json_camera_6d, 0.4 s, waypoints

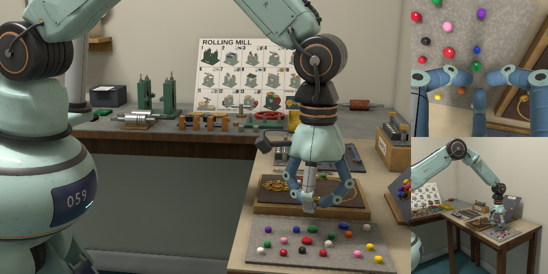R 183 119 828, 1 97 26, 39 -24 89, 19, tips 0 -18 132, 15 9 133, -15 8 133. Camera 367, -1 -97 -25
{"arm": {"position": [0.183, 0.119, 0.828], "rotation": [-0.919, -0.093, 0.383, 0.394, -0.238, 0.888], "gripper": 0.019, "thumb": [0.000, -0.018, 0.132], "index": [0.015, 0.009, 0.133], "middle": [-0.015, 0.008, 0.133]}}

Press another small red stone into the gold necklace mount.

{"arm": {"position": [0.181, 0.158, 0.756], "rotation": [-0.936, -0.083, 0.343, 0.352, -0.239, 0.905], "gripper": 0.019, "thumb": [0.000, -0.017, 0.132], "index": [0.016, 0.009, 0.133], "middle": [-0.015, 0.008, 0.132]}}
